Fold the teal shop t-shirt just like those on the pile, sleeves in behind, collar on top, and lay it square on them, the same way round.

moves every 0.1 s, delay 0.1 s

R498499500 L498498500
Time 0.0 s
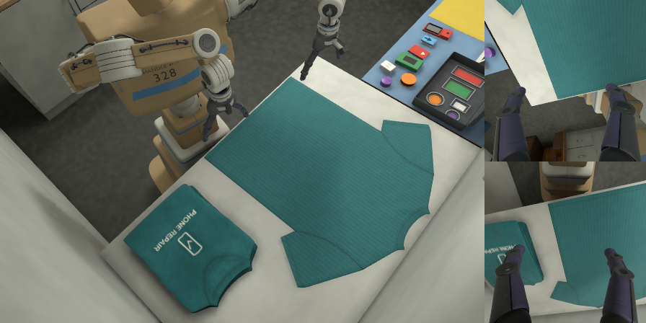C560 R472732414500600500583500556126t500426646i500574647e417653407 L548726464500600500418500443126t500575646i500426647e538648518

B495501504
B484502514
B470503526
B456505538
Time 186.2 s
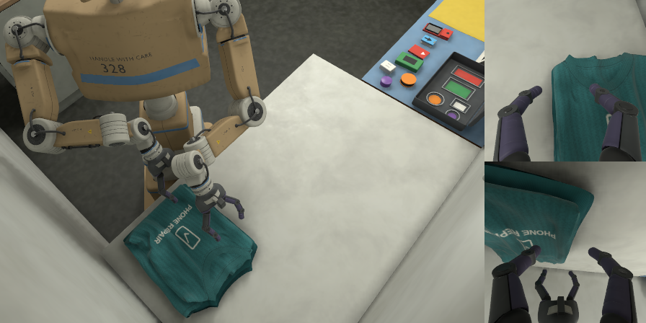C560 R437759377546581462559504581099t500441647i500557647e351705394 L472760345539581456429496430100t500559647i500443648e488726423

R497482499i500512499 L496480498
R497483498499500499500t500497499e500486495 L495481497t500503499
R497486498499501499500t500499500e498485494 L493482497500501501500i500499500
R496489498e498487495 L490483496
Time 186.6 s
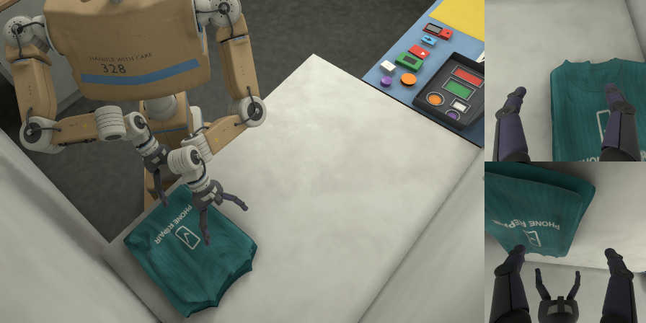C560 R436753376547579460560505580126t500426646i500574647e351700392 L470752344538581456429495430126t500574646i500427647e487723420

R496491498499500500500e497490496 L488484496
R496493498499500500500e497490496 L488484496
R497493498499501499500e497491497 L488484496
R497493498499501499500e496492497 L489485496
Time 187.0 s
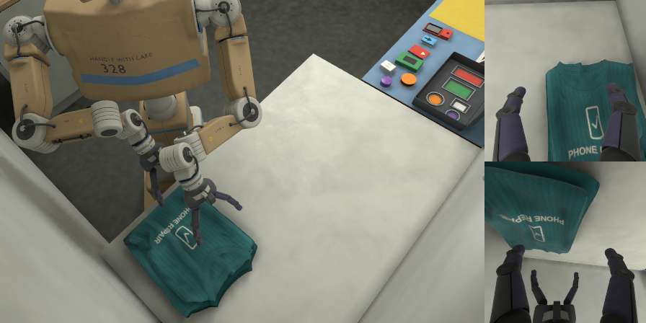C560 R434750375547578459561506579126t500425646i500574647e350696390 L465746342537581455428495430126t500575646i500426647e483719416

R497493498e496490497 L488485495499500501500
R496494498499500500500e496490497 L488485496
R496493498498500500500e497489497 L488485496
R497493498e497491497 L489485496500501500500
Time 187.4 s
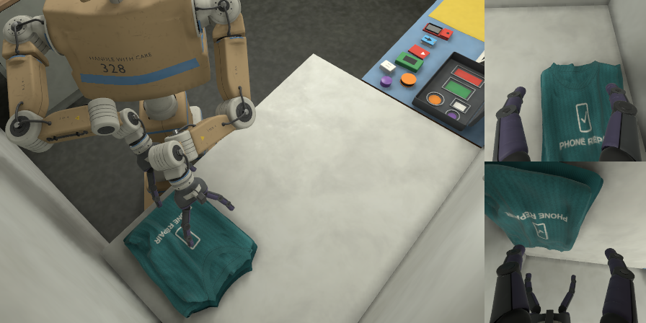C560 R433747373547577457561506579126t500425646i500574647e349691389 L460740340537581455428494430126t500575646i500426647e478715413

R498494499e497495498 L490487497500501501500
R498496500500501499500e497498499 L493491499
L496495500
R499498501499500500500
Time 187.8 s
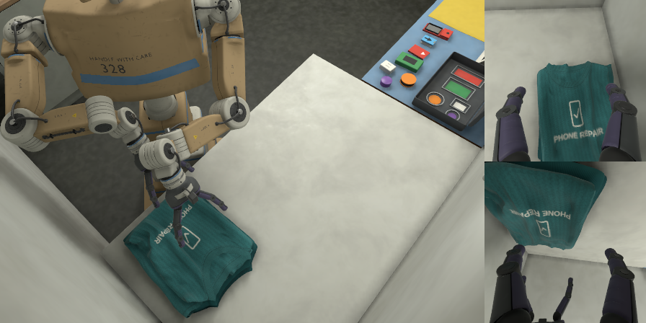C560 R432746372547576456562507578126t500425646i500574647e348690388 L457736338535582455428493431126t500575646i500426647e475713412

hold
hold
L500498501
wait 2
R500499502
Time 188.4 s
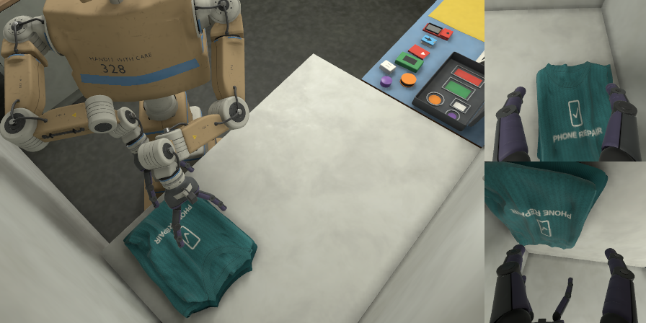C560 R432746372547576456562507578126t500425646i500574647e348690388 L457736338535582455428493431126t500575646i500426647e475713412

hold
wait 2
B497500500
B487500500
R499498503500500500500 B474500500
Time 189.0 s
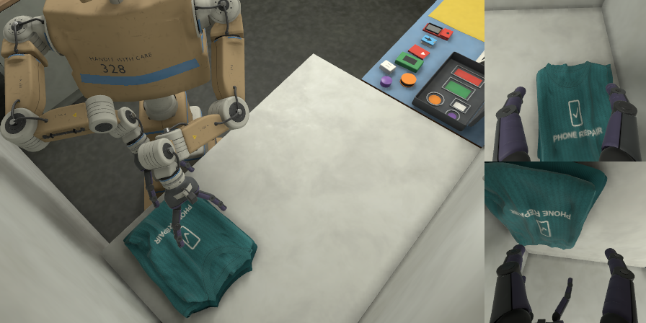C560 R432746374547576456562507578126t500425646i500574647e348690391 L457736339535582455428493431126t500575646i500426647e475713414

B461500500
B451500500
B443500500
B438500500
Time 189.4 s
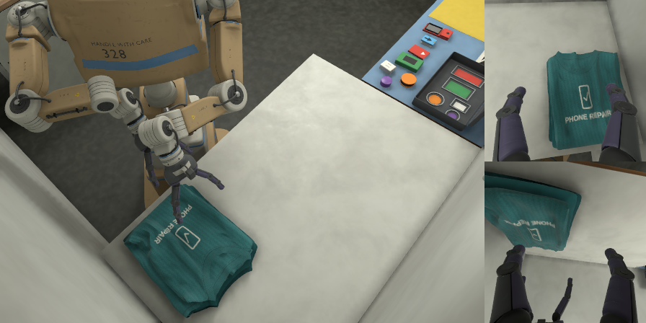C560 R429746395547576456562507578126t500425646i500574647e346690411 L454736361535582455428493431126t500575646i500426647e473713435

B440500500
B443500500
B447500500
B457500500
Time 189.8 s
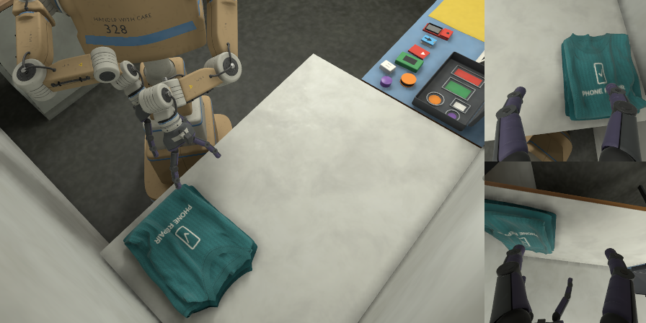C560 R426746420547576456562507578126t500425646i500574647e342690436 L451736385535582455428493431126t500575646i500426647e469713459

B470500500
B484500500
hold
hold
